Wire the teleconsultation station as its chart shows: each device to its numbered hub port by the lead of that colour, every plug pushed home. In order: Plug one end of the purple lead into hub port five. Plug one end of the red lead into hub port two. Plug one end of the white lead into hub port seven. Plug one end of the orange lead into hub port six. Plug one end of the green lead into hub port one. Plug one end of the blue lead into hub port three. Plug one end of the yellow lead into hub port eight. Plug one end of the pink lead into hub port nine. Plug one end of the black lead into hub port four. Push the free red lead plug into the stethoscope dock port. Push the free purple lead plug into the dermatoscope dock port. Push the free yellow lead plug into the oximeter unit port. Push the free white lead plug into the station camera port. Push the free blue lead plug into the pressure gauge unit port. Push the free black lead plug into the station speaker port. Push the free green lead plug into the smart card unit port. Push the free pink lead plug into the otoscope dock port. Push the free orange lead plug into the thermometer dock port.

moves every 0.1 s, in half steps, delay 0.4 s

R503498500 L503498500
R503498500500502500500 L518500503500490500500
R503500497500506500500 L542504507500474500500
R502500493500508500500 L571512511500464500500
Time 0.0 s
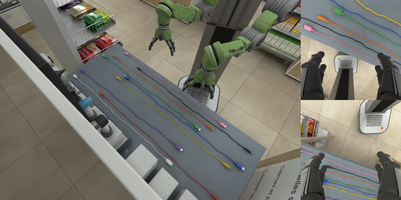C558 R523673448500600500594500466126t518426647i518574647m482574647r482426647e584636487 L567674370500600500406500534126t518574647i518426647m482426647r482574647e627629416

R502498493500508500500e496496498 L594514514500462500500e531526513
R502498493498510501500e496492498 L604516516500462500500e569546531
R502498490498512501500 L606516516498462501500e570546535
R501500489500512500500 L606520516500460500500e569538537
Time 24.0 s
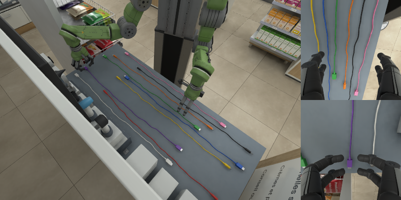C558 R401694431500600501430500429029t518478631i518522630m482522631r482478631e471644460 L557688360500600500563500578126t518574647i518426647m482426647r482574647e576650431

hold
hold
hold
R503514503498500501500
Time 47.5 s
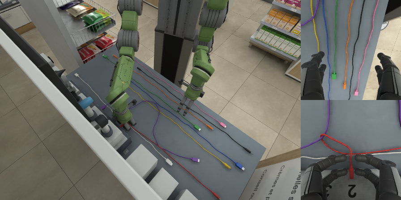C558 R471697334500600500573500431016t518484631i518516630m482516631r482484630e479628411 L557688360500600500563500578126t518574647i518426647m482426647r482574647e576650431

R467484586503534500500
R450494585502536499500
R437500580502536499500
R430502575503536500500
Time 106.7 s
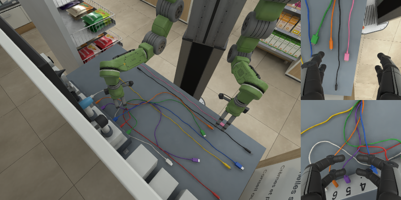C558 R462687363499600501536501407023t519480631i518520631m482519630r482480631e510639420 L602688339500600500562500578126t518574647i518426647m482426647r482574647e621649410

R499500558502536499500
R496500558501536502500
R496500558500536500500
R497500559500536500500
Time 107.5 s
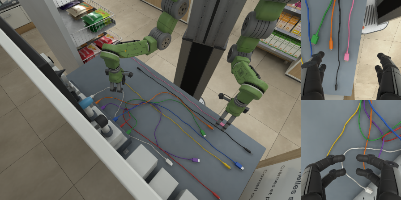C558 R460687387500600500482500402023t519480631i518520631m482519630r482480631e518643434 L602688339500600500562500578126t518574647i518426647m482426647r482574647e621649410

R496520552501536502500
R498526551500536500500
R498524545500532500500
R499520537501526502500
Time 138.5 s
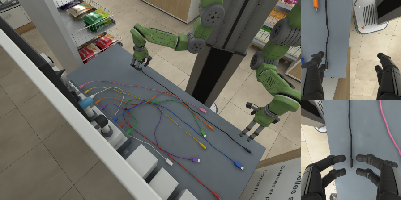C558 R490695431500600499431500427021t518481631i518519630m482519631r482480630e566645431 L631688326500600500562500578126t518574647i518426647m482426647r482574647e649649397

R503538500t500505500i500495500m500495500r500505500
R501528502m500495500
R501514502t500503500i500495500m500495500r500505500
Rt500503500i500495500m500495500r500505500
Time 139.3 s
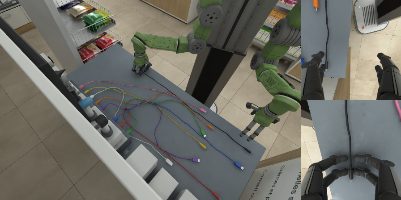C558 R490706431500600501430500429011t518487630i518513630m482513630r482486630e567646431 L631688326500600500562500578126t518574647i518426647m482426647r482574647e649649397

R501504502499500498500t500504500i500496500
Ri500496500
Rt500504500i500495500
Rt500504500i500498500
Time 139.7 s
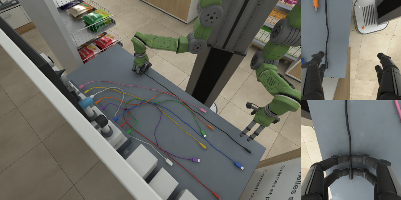C558 R490706431499600501430500429002t518490630i518508630m482512630r482488630e567646431 L631688326500600500562500578126t518574647i518426647m482426647r482574647e649649397

Rt500506495i500489493m500489494r500511494
Rt500514490i500479484m500478486r500522486
Rt500519484i500472475m500472478r500528478
Ri500472477m500474479
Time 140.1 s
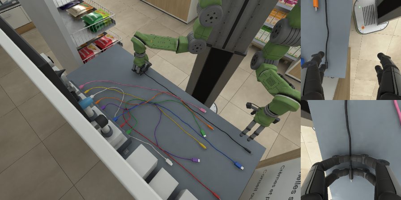C558 R490706431500600500429500429000t518492631i518507631m482512631r482487631e567646431 L631688326500600500562500578126t518574647i518426647m482426647r482574647e649649397

Rm500474480r500526480
Rt501518486
R501498502
R503490500
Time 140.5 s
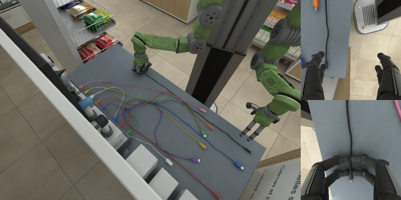C558 R490706431500600500429500429000t518493630i518507630m482509629r482490629e567646431 L631688326500600500562500578126t518574647i518426647m482426647r482574647e649649397

R501476502
R500462500
R495452494500494500500
R482448478500482500500
R471448464500470500500
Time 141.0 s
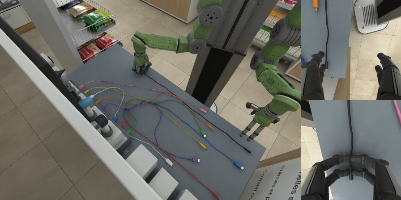C558 R490705431500600500430500429000t519493630i518506630m482509629r482490629e567646431 L631688326500600500562500578126t518574647i518426647m482426647r482574647e649649397

R463450455500464500500
R459456451500462500500
R457474445499462498500
R455490439499464498500
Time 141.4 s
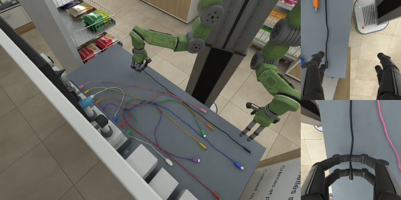C558 R488695428500600500436500423000t519493630i518506630m482509629r482490629e565646431 L631688326500600500562500578126t518574647i518426647m482426647r482574647e649649397

R457496435500464500500
R458498433498462501500
R463498432498462501500
R464498431498464501500
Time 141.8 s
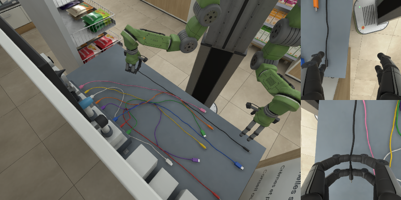C558 R479688416500600500459501409000t519493630i518506630m482509629r482490629e554644430 L631688326500600500562500578126t518574647i518426647m482426647r482574647e649649397

R467498429498464501500
R470498429498462501500
R474498428498462501500
R476498427498462501500
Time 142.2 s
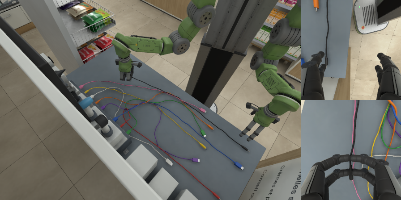C558 R470688402500600501486501401000t519493630i518506630m482509629r482490629e542643426 L630688326500600500562500578126t518574647i518426647m482426647r482574647e649649397

R482498424497464500500t499518486
R489500424497464500500
R492504424498462501500r500527480
R496512429498462501500i500472477
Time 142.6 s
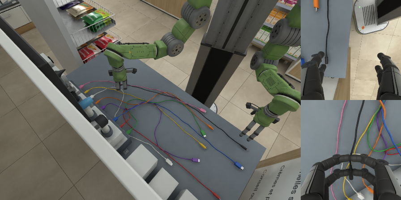C558 R464688386500600501513501401000t519493630i518506630m482509629r482490629e533640420 L630688326500600500562500578126t518574647i518426647m482426647r482574647e649649397

R498524437498464501500t499518485
R495534450498464501500t499519485m500473480
R485534463498464501500i500472476
R481530474498466501500
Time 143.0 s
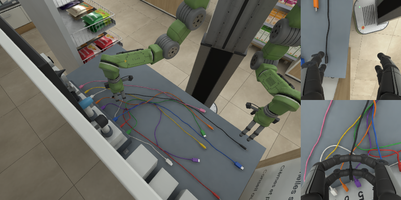C558 R461689369500600501540501408000t519494630i518506630m482509629r482490629e526637411 L630688326500600500562500578126t518574647i518426647m482426647r482574647e649649397

R482524481498470501500m500473479
R488518489498480501500r500528479
R495508497498490501500
hold
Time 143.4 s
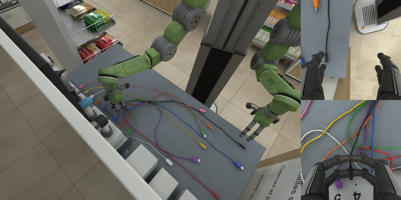C558 R459696359500600501563501422000t519494631i518506630m482509629r482490629e521634405 L631688326500600500562500578126t518574647i518426647m482426647r482574647e649649397

R501496502498500501500
hold
R501498502
hold
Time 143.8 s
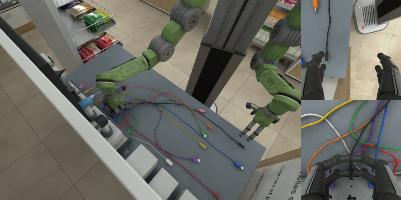C558 R456699356500600501572500431000t519494631i518505630m482509629r482490629e518632402 L630688326500600500562500578126t518574647i518426647m482426647r482574647e649649397

hold
hold
hold
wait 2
R504496502
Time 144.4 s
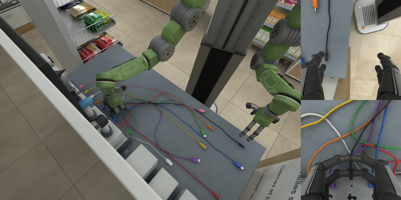C558 R456699356500600500572500431000t519494631i518505630m482509629r482490629e518632402 L630688326500600500562500578126t518574647i518426647m482426647r482574647e649649397

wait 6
R496498495
R491498489
R490498488
R494498492
R493498495
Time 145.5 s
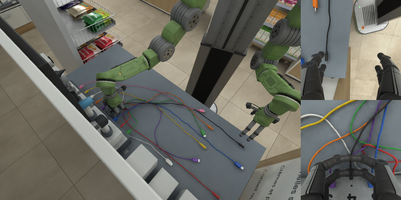C558 R456699357500600500572500430000t519494631i518505630m482509629r482490629e519632403 L630688326500600500562500578126t518574647i518426647m482426647r482574647e649649397

R496498495
hold
hold
hold
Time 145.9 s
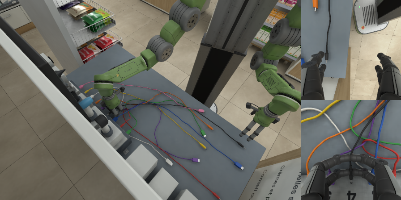C558 R454699354500600500572500430000t519494631i518505630m482509629r482490629e516630400 L630688326500600500562500578126t518574647i518426647m482426647r482574647e649649397

R493496495
R488496489
R486494486
R489494486
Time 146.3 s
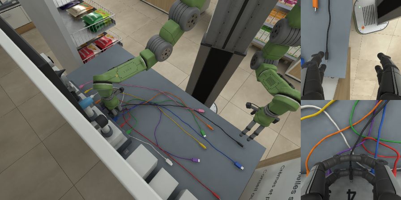C558 R454699354500600500572500430000t519494631i518505630m482509629r482490629e515629400 L631688326500600500562500578126t518574647i518426647m482426647r482574647e649649397

R487494487
R487494487
hold
hold
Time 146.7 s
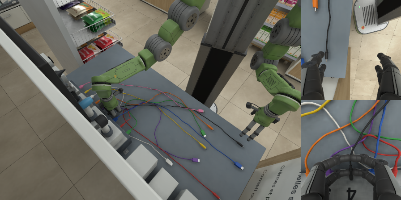C558 R453699353500600501572500430000t519494631i518505630m482509629r482490629e514628398 L631688326500600500562500578126t518574647i518426647m482426647r482574647e649649397

R492494494
hold
hold
R499496498
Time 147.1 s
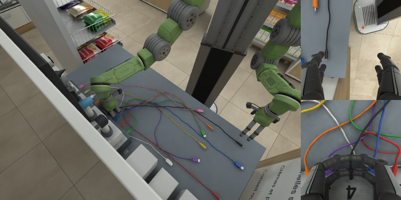C558 R452699352500600500572500430000t519494631i518505630m482509629r482490629e512626397 L631688326500600500562500578126t518574647i518426647m482426647r482574647e649649397

R504496505
R505498506
hold
hold
hold
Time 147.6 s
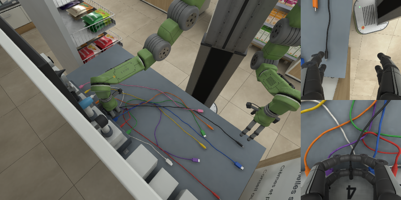C558 R452699352500600500572500430000t519494631i518505630m482509629r482490629e513627397 L631688326500600500562500578126t518574647i518426647m482426647r482574647e649649397

hold
R503498500r500527479
Rt499513489i500479484m500479486r500521486
R501498502t499501496i500496495m500493496r500507496
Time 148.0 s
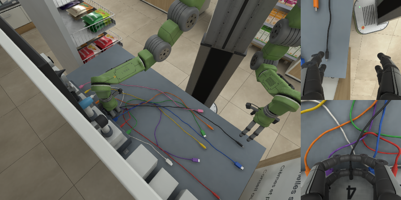C558 R452699352500600500572500431000t519494631i518506630m482510629r482490629e514628398 L630688326500600500562500578126t518574647i518426647m482426647r482574647e649649397

R501498502t500492500i500508500m500505501r500496501
Rt500491500i500510500m500506501r500494501
Rt500491501i500511501m500506501r500494501
Rt500497500i500505500
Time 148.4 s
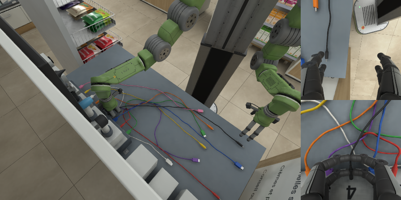C558 R452699352500600500572500431000t519494631i518506630m482510630r482490630e513628398 L630688326500600500562500578126t518574647i518426647m482426647r482574647e649649397

Ri500501500m500505501
Rr500497501
Rm500505501r500496501
hold
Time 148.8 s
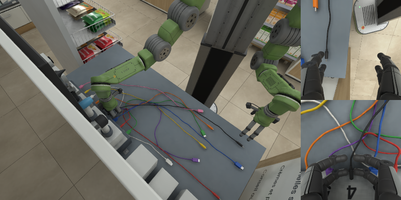C558 R452699352500600500572500430014t519484631i518514630m482514630r482486630e513627398 L631688326500600500562500578126t518574647i518426647m482426647r482574647e649649397

hold
Rm500505502
Rr500496501
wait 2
Rm500505502
R503498500m500506502r500496502 Lt500498500i500502500m500502500r500498500
R504490502 L503498500500498500500t500492500i500508500m500508500r500492500
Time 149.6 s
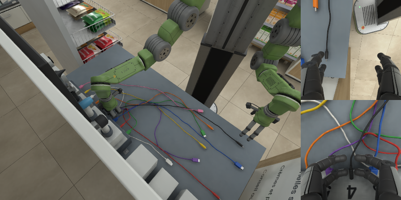C558 R452699352500600500572500430015t519484630i518516630m482515630r482485630e513627398 L630688326500600500562500578126t518574647i518426647m482426647r482574647e649649397

R505478503m500506502r500496502 L504498499500496500500t500488500i500512500m500512500r500488500
R508464506m500504502 L506496498500494500500t500489500i500511500m500511500r500489500
R515454511500500500500m500499500r500502499 L506496498500494500500t500492500i500511500m500511500r500489500
R541456518500502500500m500496499 L506496498500494500500t500494500i500511500m500511500r500489500
R569466524500504500500r500503499 L507498496500492500500t500495500i500511500m500511500r500489500
R590480527502506499500m500497499 L507498496498490501500t500495500i500511500m500511500r500489500
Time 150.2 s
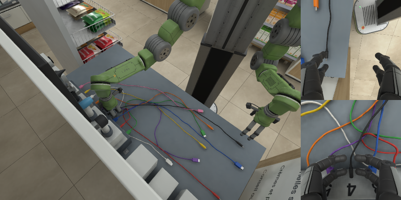C558 R452697352500600500572500431015t519484630i518516630m482519631r482482632e514628398 L631688326500600500561500579116t518566647i518434647m482434647r482566647e649649397

R598492528502508499500 L507498496498490501500t500493500i500511496m500511496r500489496
R602498530500508497500 L509496495500492500500t500492500i500511491m500511491r500489491
R602500530500506497500 L508496494500492500500t500491499i500512485m500512485r500488485
R602500530502506499500 L506498495500490500500t500491496i500511488m500511488r500489488
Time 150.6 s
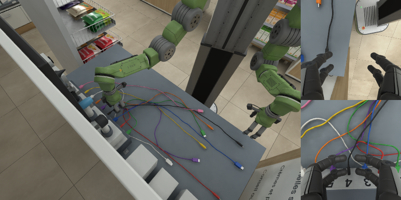C558 R460688355499600499571500430015t519484630i518516630m482517631r482484631e521633403 L632687325500600500557500582092t518556647i518448647m482448647r482552647e649649396

R602502530502508499500 L505498496500490500500t500491492i500511493m500511493r500489493
R602502530502508499500 L506496495500492500500t500491489i500511498m500511498r500489498
R602500530500506497500 L507496496500492500500t500489488i500506499m500507499r500494499
R601500531500506497500 L507498496500490500500t500490491i500506499m500506499r500494499
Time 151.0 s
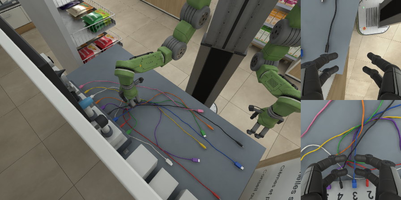C558 R480687361499600499567500426015t519484630i518516630m482516631r482484631e537640413 L633687324500600500551500586067t518547647i518464638m482464638r482536638e649649395

R598500531500506497500 L507498496500490500500t500492496i500505500m500505500r500495500
R584500527502506499500 L505496496500492500500t500494499i500504500r500496500
R565500519502506499500 L505496496500492500500t500495500m500502500
R537500511 L505498496500492500500t500493500
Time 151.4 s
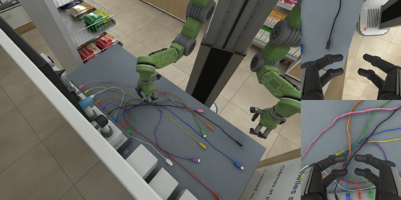C558 R501687368499600499563500423015t519484630i518516630m482516631r482484631e551643424 L634686323500600500545500589041t518533635i518476631m482476631r482524631e648649394

L505498496500492500500t500496499i500505498m500505498r500495498
L503496497500492500500t500499500i500501500m500501500r500499500
L503496497499494498500t500499499i500503499m500502499r500497499
L504498499499496498500t500499501i500498501m500498501r500502501
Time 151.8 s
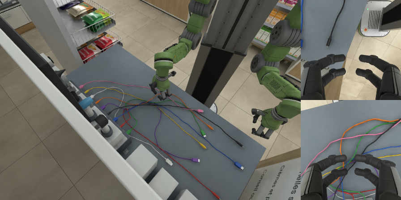C558 R519687373499600500560501420015t519484630i518516630m482516631r482484631e560644436 L635686322500600500539500592027t518524631i518480631m482481631r482520631e648649393

L504498499500496500500
L504498499500496500500
L503498500498496501500
hold
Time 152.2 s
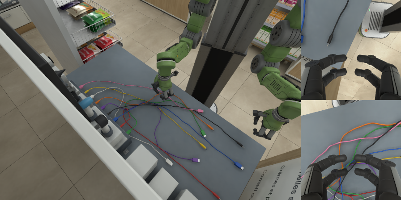C558 R520687373500600500559500420015t519484630i518516630m482516631r482484631e560644436 L636686321500600500534500594021t518520630i518483630m482483630r482517630e648649392

hold
hold
hold
hold
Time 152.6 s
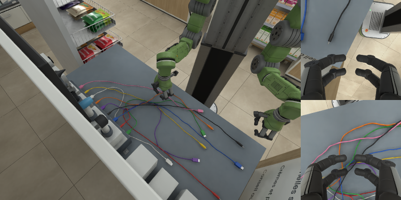C558 R520687373500600500559500420015t519484630i518516630m482516631r482484631e560644436 L637685320500600500532500595022t518519631i518481631m482482631r482519631e648649392

R500500503
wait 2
R501500502
hold
B501498497
B505491487
B511481472
B516469456
B520460443
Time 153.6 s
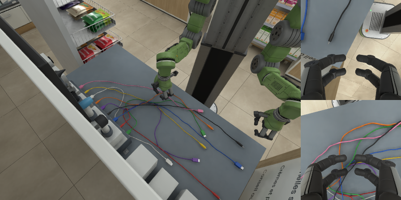C558 R520687373500600500559500420015t519484630i518516630m482516631r482484631e561644436 L637685320500600500531500595022t518519631i518481631m482482631r482519631e648649392

L487498500500500497500 B523453434
B524449429
B524449428
B523452432
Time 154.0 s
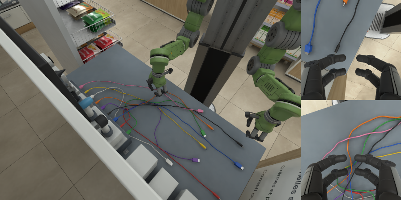C558 R510686380499600500553501415015t519484630i518516630m482516631r482484631e553644439 L622686318499600500538501592022t518519631i518481631m482482631r482519631e637649389

B521457439
B518464449
B513474463
L506500498 B508485479
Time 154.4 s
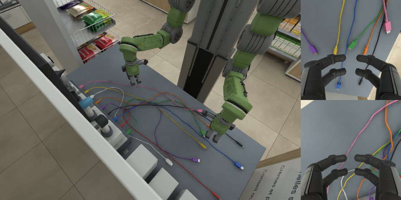C558 R476688401500600500535500406015t519484630i518516630m482516631r482484631e533644451 L573686318500600500556500583022t518519631i518481631m482482631r482519631e605649384

hold
hold
hold
hold
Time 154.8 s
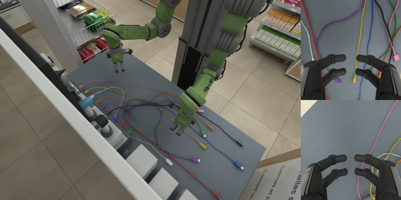C558 R456688422500600500520500402015t519484630i518516630m482516631r482484631e520644462 L540685325501600500568500573022t518519631i518481631m482482631r482519631e581649385

hold
hold
hold
hold
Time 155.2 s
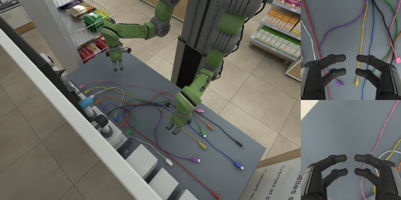C558 R456687423500600500519500402015t519484630i518516630m482516631r482484631e519644463 L538685325500600500569500573022t518519631i518481631m482482631r482519631e579649385

hold
hold
L517502470
L529504440
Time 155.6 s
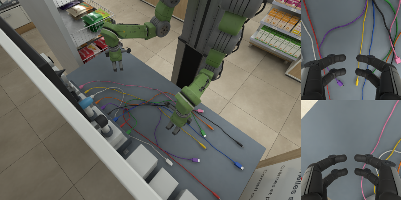C558 R455687423500600500519500402015t519484630i518516630m482516631r482484631e519644463 L537685325500600500569500572022t518519631i518481631m482482631r482519631e578649385

L538504420
L541504412
L545502406
L546502408
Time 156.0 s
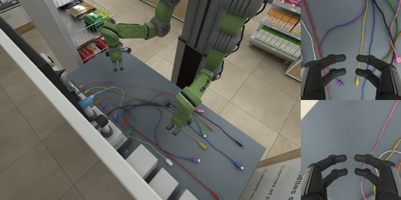C558 R456687423500600500519500402015t519484630i518516630m482516631r482484631e519644463 L539686323500600500569500572022t518519631i518481631m482482631r482519631e578649384

L546502408
L545500409
L545500409
L545500409
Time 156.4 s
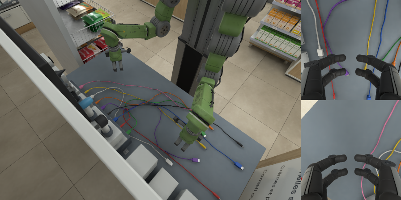C558 R455687423500600500519500402015t519484630i518516630m482516631r482484631e519644463 L547687305500600501569500573022t518519631i518481631m482482631r482519631e574648373

L545498406
L543500408
L543512413
L539526421
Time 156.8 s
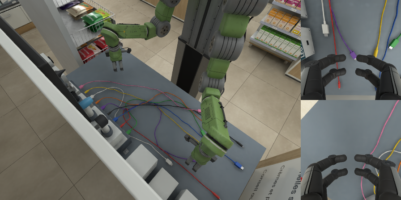C558 R456687423500600500519500402015t519484630i518516630m482516631r482484631e519644463 L557688285500600501569500572022t518519631i518481631m482481631r482519631e573644358

L530530436
L522526454
L512514477
hold
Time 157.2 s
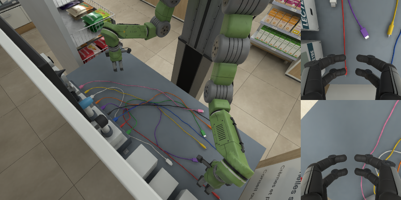C558 R455687423500600500519500402015t519484630i518516630m482516631r482484631e519644463 L566689266500600501569499572022t518519631i518481631m482481631r482519631e574636341

hold
L498498504
hold
hold
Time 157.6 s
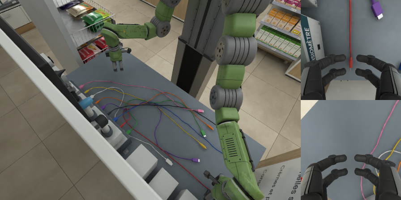C558 R456687423500600500519500402015t519484630i518516630m482516631r482484631e519644463 L571695255500600501569499573022t518519631i518481631m482481631r482519631e576630332

hold
hold
L497496503
hold
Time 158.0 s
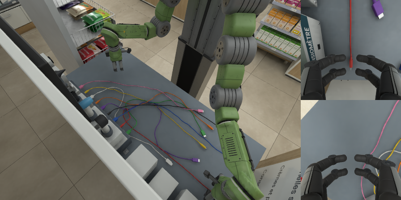C558 R456687423500600500519500402015t519484630i518516630m482516631r482484631e519644463 L571695255500600500569500572022t518519631i518481631m482481631r482519631e576630332

hold
hold
Re496512498 L501514504e500516500
L501528504
L501540507
